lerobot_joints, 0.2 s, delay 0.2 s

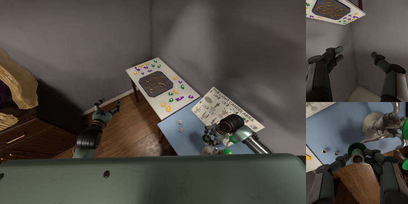R joints -30 49 124 42 -85 -169, 276 -367 999, -3 1 -100, -97 -23 3, 33, tips 0 -26 146, 12 24 146, -12 25 147. L joints -36 12 136 0 -24 -90, 451 243 1176, 96 -8 -25, 13 98 17, 68, tips 0 43 146, 12 -41 147, -12 -42 147. Torso joints 935. Base. Camera 120 -3 1683, 54 -1 -84, -2 -100 0
{"right_j1.pos": -30.0, "right_j2.pos": 49.4, "right_j3.pos": 123.6, "right_j4.pos": 42.3, "right_j5.pos": -85.3, "right_j6.pos": -168.6, "right_grip.pos": 26, "right_thumb_x.pos": 0.0, "right_thumb_y.pos": -25.9, "right_thumb_z.pos": 145.6, "right_index_x.pos": 11.5, "right_index_y.pos": 24.3, "right_index_z.pos": 146.1, "right_middle_x.pos": -11.5, "right_middle_y.pos": 24.8, "right_middle_z.pos": 146.8, "left_j1.pos": -35.8, "left_j2.pos": 12.4, "left_j3.pos": 136.1, "left_j4.pos": 0.1, "left_j5.pos": -24.5, "left_j6.pos": -90.1, "left_grip.pos": 54, "left_thumb_x.pos": 0.0, "left_thumb_y.pos": 43.2, "left_thumb_z.pos": 145.6, "left_index_x.pos": 11.5, "left_index_y.pos": -41.1, "left_index_z.pos": 146.8, "left_middle_x.pos": -11.5, "left_middle_y.pos": -41.8, "left_middle_z.pos": 147.0, "t1.pos": 935.0, "forward.pos": 0.0, "left.pos": 0.0, "turn_left.pos": 0.0}

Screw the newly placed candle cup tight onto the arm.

{"right_j1.pos": -30.1, "right_j2.pos": 49.4, "right_j3.pos": 123.5, "right_j4.pos": 42.3, "right_j5.pos": -85.1, "right_j6.pos": -167.8, "right_grip.pos": 17, "right_thumb_x.pos": 0.0, "right_thumb_y.pos": -18.8, "right_thumb_z.pos": 145.6, "right_index_x.pos": 11.5, "right_index_y.pos": 18.0, "right_index_z.pos": 146.6, "right_middle_x.pos": -11.5, "right_middle_y.pos": 17.5, "right_middle_z.pos": 146.9, "left_j1.pos": -35.8, "left_j2.pos": 12.4, "left_j3.pos": 136.1, "left_j4.pos": 0.1, "left_j5.pos": -24.5, "left_j6.pos": -90.1, "left_grip.pos": 54, "left_thumb_x.pos": 0.0, "left_thumb_y.pos": 43.5, "left_thumb_z.pos": 145.5, "left_index_x.pos": 11.5, "left_index_y.pos": -41.4, "left_index_z.pos": 146.9, "left_middle_x.pos": -11.5, "left_middle_y.pos": -42.1, "left_middle_z.pos": 147.0, "t1.pos": 935.0, "forward.pos": 0.0, "left.pos": 0.1, "turn_left.pos": 0.0}
